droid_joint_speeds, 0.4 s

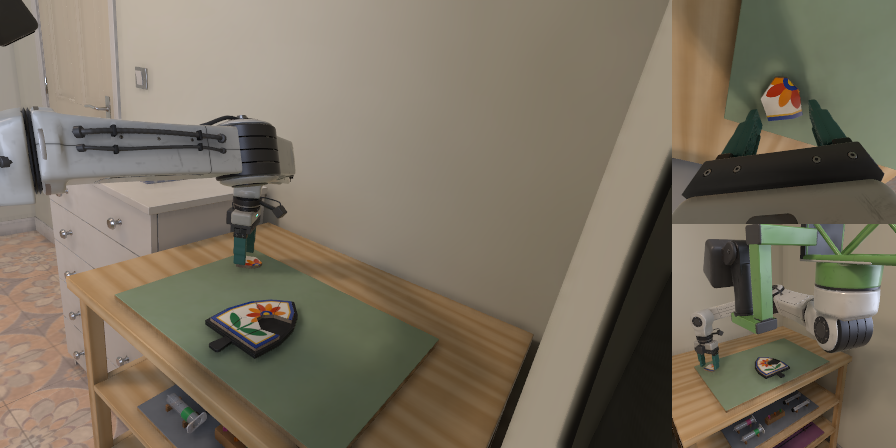R joints 19 91 -111 59 -78 73 99, 924 127 840, 0 0 -100, -88 -48 0, 67. Torso joints 362. Base. Camera 263 -511 1270, 82 47 -33, 54 -83 14

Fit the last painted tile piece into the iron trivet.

[-0.01, -0.03, -0.01, -0.03, -0.01, -0.02, -0.02, 0.29, 0.000, 0.000, 0.000, 0.000]
